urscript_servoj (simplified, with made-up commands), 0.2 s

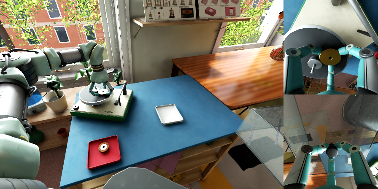R joints 126 60 -94 107 -119 142 86, 398 -333 302, 0 0 -100, 0 100 0, 15, tips 0 -13 144, 14 10 144, -13 10 145. L joints 107 58 -112 77 -111 101 -105, 529 461 100, 0 0 -100, -1 -100 0, 45, tips 0 29 133, 27 -15 133, -27 -15 133. Torso joints 250. Base. Head 24 38. Camera 105 35 533, 72 32 -62, 41 -91 0
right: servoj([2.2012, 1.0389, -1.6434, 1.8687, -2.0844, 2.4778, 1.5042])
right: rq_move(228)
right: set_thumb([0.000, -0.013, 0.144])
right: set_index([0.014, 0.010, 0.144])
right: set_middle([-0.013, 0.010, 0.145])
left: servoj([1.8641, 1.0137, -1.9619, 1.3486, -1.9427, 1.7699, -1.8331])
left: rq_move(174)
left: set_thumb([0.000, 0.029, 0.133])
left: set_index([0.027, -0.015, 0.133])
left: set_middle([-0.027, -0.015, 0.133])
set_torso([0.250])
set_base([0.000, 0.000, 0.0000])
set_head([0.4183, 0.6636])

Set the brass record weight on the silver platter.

right: servoj([2.2070, 1.0383, -1.6444, 1.8673, -2.0843, 2.4827, 1.5008])
right: rq_move(180)
right: set_thumb([0.003, 0.016, 0.124])
right: set_index([-0.033, -0.015, 0.083])
right: set_middle([0.032, -0.014, 0.091])
left: servoj([1.9280, 1.0065, -1.9738, 1.3393, -1.9493, 1.8359, -1.8707])
left: rq_move(201)
left: set_thumb([0.000, 0.017, 0.127])
left: set_index([0.009, -0.005, 0.124])
left: set_middle([-0.009, -0.006, 0.124])
set_base([0.000, 0.000, 0.0002])
